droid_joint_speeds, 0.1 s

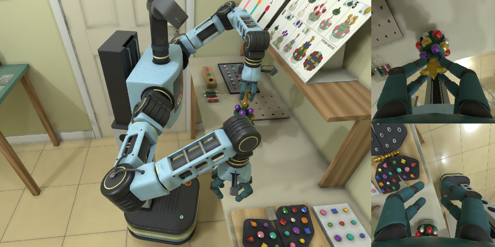R joints 139 96 -112 118 -81 115 26, 337 -422 1004, 0 0 -100, -100 2 0, 32, tips 19 -24 131, 19 24 131, -19 23 131, -19 -24 131. L joints 126 19 -99 98 -56 89 -18, 391 8 1047, 0 0 -100, -6 -100 0, 22, tips 18 19 132, 19 -19 131, -19 -19 131, -19 19 131. Torso joints 614. Base. Camera 278 -834 1601, -12 75 -65, 99 16 0

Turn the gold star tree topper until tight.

[-0.01, 0.01, -0.01, 0.00, -0.01, -0.01, 0.00, 0.72, 0.000, 0.000, 0.000, 0.000, 0.000, 0.000, 0.000, 0.000, 0.000, 0.000, 0.000, 0.000, -0.19, 0.05, 0.18, 0.04, -0.15, 0.12, -1.96, 0.80, 0.000, 0.000, 0.000, 0.000, 0.000, 0.000, 0.000, -0.006, -0.013, 0.000, 0.000, 0.000, 0.005, 0.000, 0.000, 0.00]
